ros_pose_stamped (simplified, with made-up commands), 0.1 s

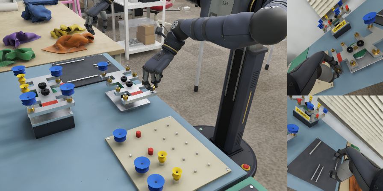R 536 -348 183, 0 0 -100, 100 0 0, 37, tips 15 21 124, 24 72 125, 6 73 125, -10 40 66, -21 39 59. L 499 95 93, 0 -1 -100, -100 -9 0, 9, tips 14 -33 125, 24 -56 126, 7 -59 126, -10 -43 56, -22 -42 51. Base. Camera 934 791 547, -42 -74 -52, -87 49 1
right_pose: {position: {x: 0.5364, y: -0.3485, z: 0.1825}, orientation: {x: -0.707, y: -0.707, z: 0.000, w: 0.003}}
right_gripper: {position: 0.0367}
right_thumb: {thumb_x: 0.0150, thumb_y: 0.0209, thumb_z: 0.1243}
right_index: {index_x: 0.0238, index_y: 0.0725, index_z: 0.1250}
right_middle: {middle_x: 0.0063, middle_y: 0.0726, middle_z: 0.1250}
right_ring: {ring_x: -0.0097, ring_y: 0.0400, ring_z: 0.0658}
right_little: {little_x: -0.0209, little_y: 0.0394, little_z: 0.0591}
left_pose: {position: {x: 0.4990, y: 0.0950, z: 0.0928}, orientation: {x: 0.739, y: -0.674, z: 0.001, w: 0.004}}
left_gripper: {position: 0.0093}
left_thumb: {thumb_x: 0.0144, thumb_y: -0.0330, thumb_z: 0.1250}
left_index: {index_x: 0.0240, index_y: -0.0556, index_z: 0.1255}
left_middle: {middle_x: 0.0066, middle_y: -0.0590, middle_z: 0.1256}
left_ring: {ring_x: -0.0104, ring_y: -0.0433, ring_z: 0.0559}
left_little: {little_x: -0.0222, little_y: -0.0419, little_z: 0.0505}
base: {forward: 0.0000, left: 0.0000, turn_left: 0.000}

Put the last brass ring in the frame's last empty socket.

right_pose: {position: {x: 0.5363, y: -0.3484, z: 0.1826}, orientation: {x: -0.707, y: -0.707, z: 0.000, w: 0.003}}
right_gripper: {position: 0.0368}
right_thumb: {thumb_x: 0.0149, thumb_y: 0.0207, thumb_z: 0.1241}
right_middle: {middle_x: 0.0059, middle_y: 0.0727, middle_z: 0.1259}
right_ring: {ring_x: -0.0098, ring_y: 0.0399, ring_z: 0.0657}
right_little: {little_x: -0.0214, little_y: 0.0396, little_z: 0.0586}
left_pose: {position: {x: 0.4992, y: 0.0948, z: 0.0870}, orientation: {x: 0.739, y: -0.674, z: 0.001, w: 0.004}}
left_gripper: {position: 0.0000}
left_thumb: {thumb_x: 0.0156, thumb_y: -0.0442, thumb_z: 0.1220}
left_index: {index_x: 0.0224, index_y: -0.0500, index_z: 0.1237}
left_middle: {middle_x: 0.0061, middle_y: -0.0529, middle_z: 0.1230}
left_ring: {ring_x: -0.0107, ring_y: -0.0427, ring_z: 0.0557}
left_little: {little_x: -0.0218, little_y: -0.0419, little_z: 0.0504}
